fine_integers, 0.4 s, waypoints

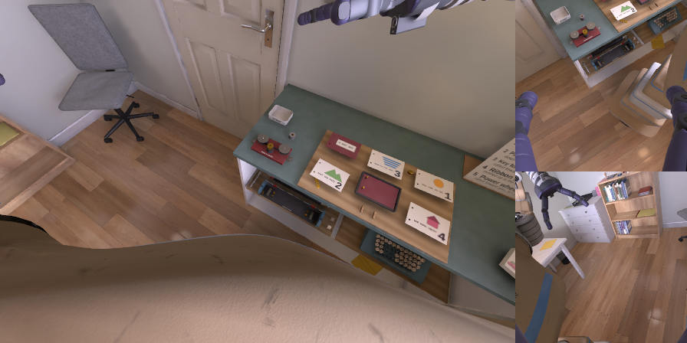R 346 -7 560, -19 95 -25, 91 8 -40, 126, tips 0 -101 127, 0 102 129. L 175 328 524, 40 -51 -76, -80 -60 -2, 126, tips 0 75 146, 0 -74 147. Base. Head 8 62. Camera 78 11 668, 46 7 -89, 15 -99 0
34605,-654,56036,-14653,-11693,-6647,12610,0,-10081,12656,0,10224,12856,17505,32797,52413,24190,-12119,9007,12610,0,7457,14601,0,-7409,14652,0,0,0,1472,10854

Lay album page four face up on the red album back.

37133,2754,53036,-16645,-7177,-6523,12610,0,-10076,12660,0,10275,12823,17416,32762,52425,24192,-12126,9022,12610,0,7458,14600,0,-7410,14652,-30,-45,4,1475,10851
